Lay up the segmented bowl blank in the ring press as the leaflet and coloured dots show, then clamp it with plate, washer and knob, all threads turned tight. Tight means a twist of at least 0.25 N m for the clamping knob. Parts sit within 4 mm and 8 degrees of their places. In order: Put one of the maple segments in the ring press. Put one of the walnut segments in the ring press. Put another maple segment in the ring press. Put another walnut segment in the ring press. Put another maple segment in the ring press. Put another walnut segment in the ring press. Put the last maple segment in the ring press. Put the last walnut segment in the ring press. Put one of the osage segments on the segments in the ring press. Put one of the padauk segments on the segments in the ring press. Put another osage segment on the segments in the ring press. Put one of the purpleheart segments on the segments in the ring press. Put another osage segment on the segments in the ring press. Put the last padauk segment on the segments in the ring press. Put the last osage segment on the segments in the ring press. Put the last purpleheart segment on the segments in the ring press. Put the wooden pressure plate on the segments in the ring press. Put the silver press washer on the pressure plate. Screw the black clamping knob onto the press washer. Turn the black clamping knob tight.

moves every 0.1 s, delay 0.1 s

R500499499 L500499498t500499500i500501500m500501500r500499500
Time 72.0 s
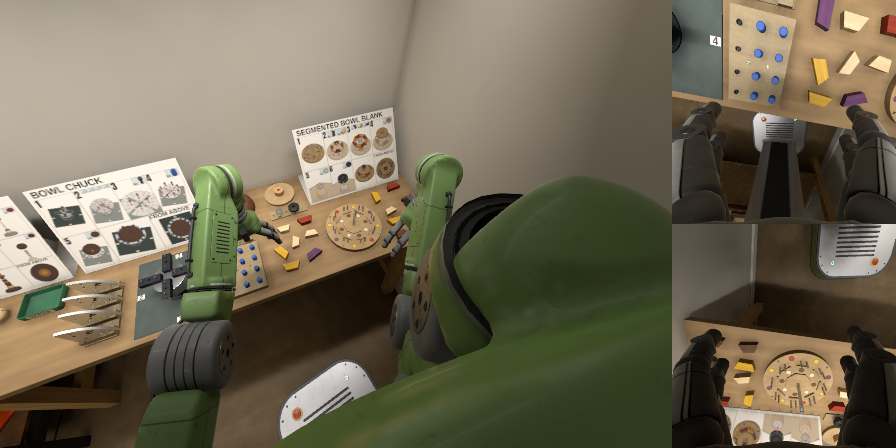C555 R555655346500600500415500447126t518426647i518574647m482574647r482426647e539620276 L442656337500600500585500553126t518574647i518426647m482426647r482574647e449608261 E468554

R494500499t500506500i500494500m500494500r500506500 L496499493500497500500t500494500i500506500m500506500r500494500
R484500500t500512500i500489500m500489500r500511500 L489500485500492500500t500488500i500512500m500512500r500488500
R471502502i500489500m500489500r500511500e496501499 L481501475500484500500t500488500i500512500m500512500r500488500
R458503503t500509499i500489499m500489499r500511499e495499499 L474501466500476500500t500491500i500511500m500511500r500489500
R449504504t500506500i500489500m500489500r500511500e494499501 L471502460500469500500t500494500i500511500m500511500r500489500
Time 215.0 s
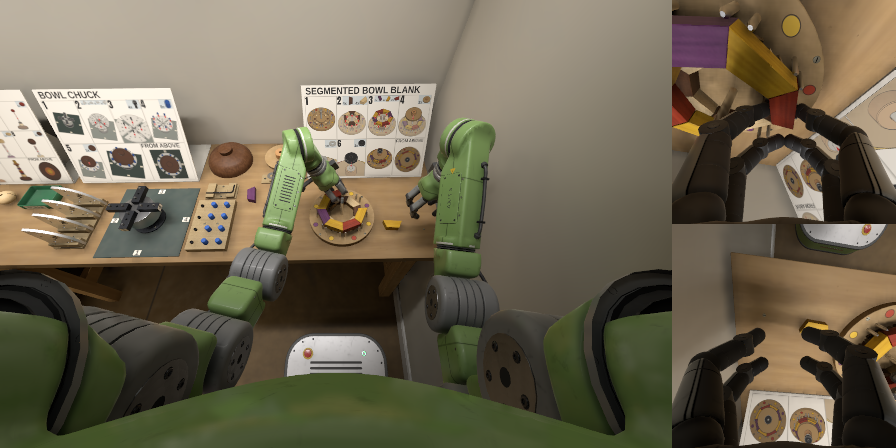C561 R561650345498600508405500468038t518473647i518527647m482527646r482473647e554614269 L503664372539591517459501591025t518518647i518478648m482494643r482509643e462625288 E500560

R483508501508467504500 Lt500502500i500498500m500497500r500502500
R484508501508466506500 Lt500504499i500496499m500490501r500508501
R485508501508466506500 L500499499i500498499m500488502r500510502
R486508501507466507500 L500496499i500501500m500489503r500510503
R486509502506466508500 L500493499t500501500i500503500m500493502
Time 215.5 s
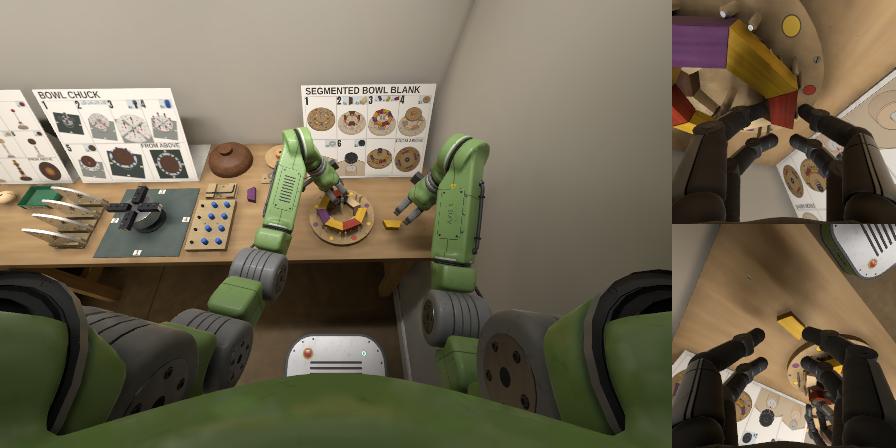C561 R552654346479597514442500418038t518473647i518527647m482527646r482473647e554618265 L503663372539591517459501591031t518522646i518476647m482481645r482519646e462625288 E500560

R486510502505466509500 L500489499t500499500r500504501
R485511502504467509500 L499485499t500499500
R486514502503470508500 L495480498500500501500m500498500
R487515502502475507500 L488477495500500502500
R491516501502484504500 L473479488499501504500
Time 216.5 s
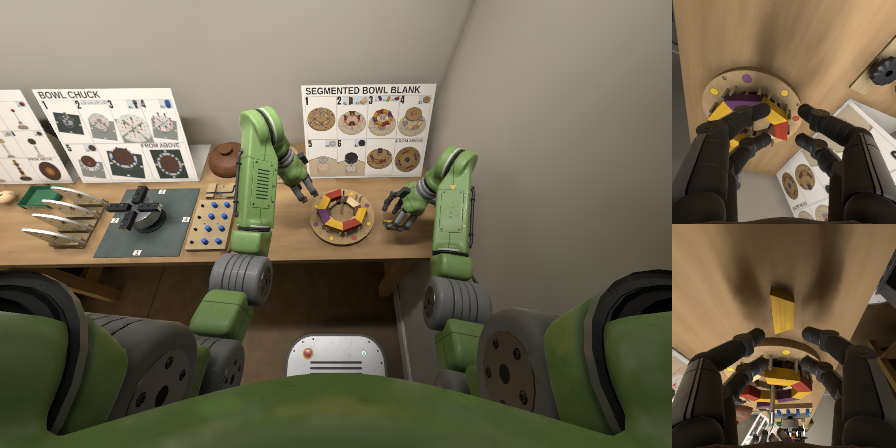C561 R544666348459591502495500400038t518473647i518527647m482527646r482473647e556619271 L473649359522597510460499591028t518522646i518478647m482478646r482521646e455619282 E500560

L437492474493500514500
L437493473494500513500
L442494475495500511500
L450496478496501508500
L463501484497501505500
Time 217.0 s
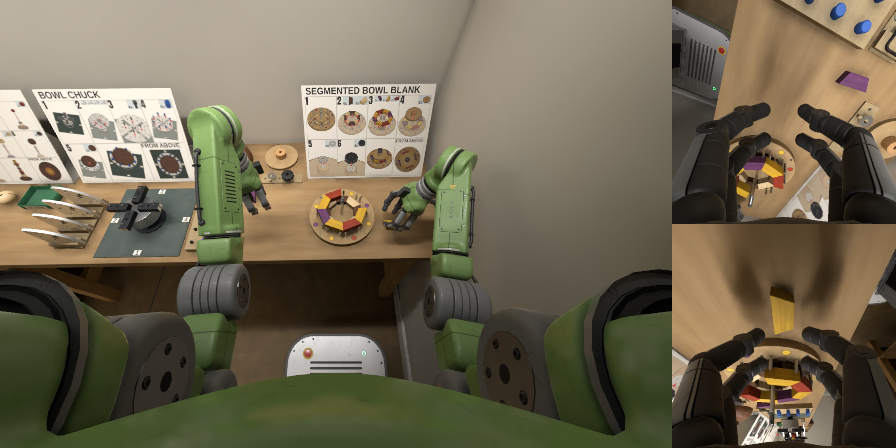C561 R544665348459591502495500400038t518473647i518527647m482527646r482473647e556619271 L442645346503600502460499592028t518522646i518478647m482478646r482521646e449610273 E500560

L476506489498500503500
L488506494
hold
hold
hold
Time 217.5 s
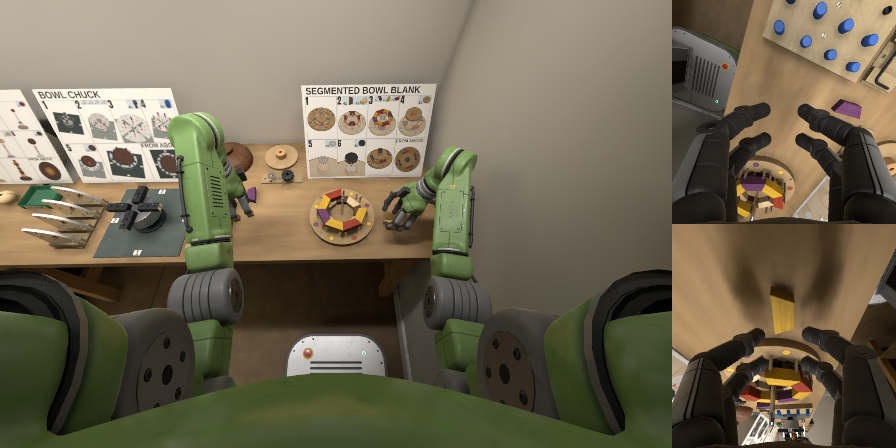C561 R544666348459591502495500400038t518473647i518527647m482527646r482473647e556619271 L435647343500600500460500592028t518522646i518478647m482478646r482521646e447610271 E500560

R499504499
R499510499
R500512499
R500512499501500500500
R500512500
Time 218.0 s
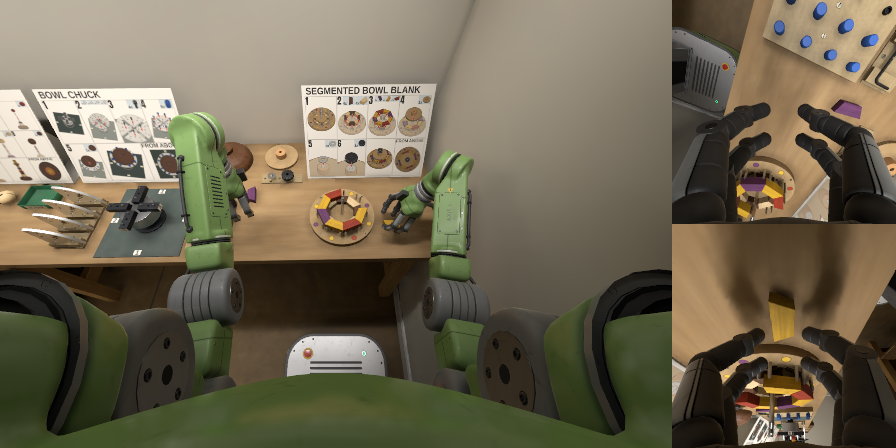C561 R544671348459591502495500400038t518473647i518527647m482527646r482473647e556621271 L435647343500600500460500592028t518522646i518478647m482478646r482521646e448610272 E500560

R500511499
R500506499
R500503499
R500501499
hold
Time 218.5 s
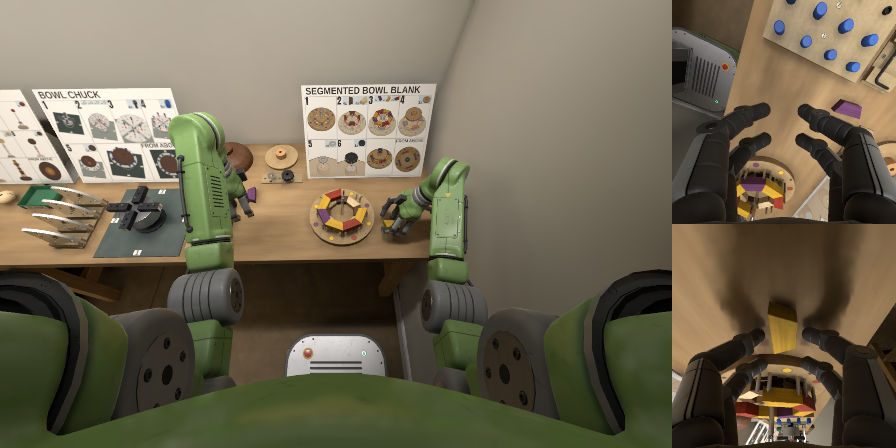C561 R544674348459591502495500400038t518473647i518527647m482527646r482473647e556623270 L435647343500600500460500592028t518522646i518478647m482478646r482521646e448610272 E500560

Rt500503500i500497500m500498500r500503500
Rt500509500i500492500m500492500r500509500
Rt500512500i500488500m500488500r500512500
Rt500512500i500488500m500488500r500512500
Rt500502499i500496499m500497499r500504499
Rt500507496i500488495m500493496r500509496
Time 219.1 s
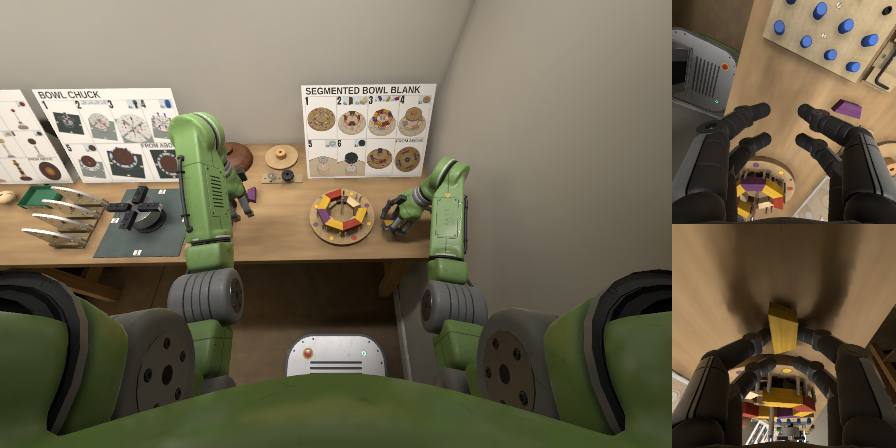C561 R544674348459591503495500400023t518481647i518520648m482515646r482485646e556623270 L435647343500600500460500592028t518522646i518478647m482478646r482521646e448610272 E500560

Rt500513494i500480491m500486493r500515492
Rt500516493i500477490m500483492r500518491
Rt500518493i500477490m500486494r500514494
Ri500477490m500490496
hold
Ri500476490
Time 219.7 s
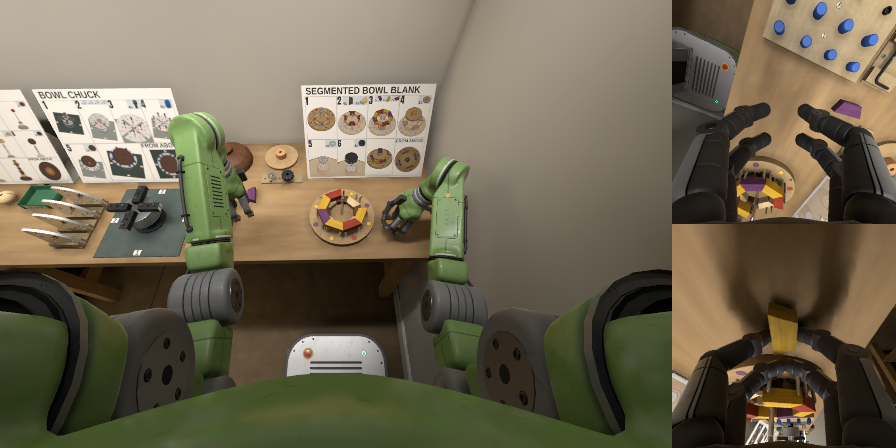C561 R544674348459591502495500400020t518482646i518518646m482506642r482495642e556623270 L435647343500600500460500592028t518522646i518478647m482478646r482521646e448610272 E500560

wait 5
R499500499
hold
R500499499
hold
R500494499e500501501 Le500496499
R500484499
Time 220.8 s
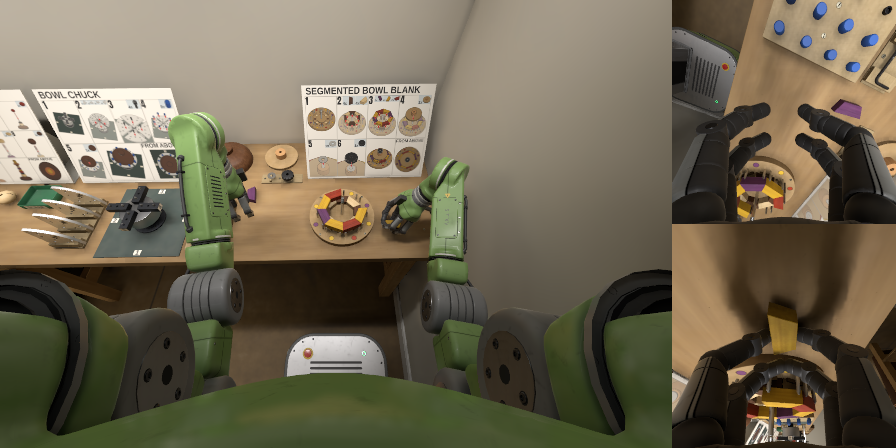C561 R544673348459591503495500400020t518482646i518518646m482506642r482495642e556623270 L435647343500600500460500592028t518522646i518478647m482478646r482521646e448609271 E500560

R497472502500501500500
R490461506500504500500
R479461515500507500500
R465470524500511500500
R455483531500514500500
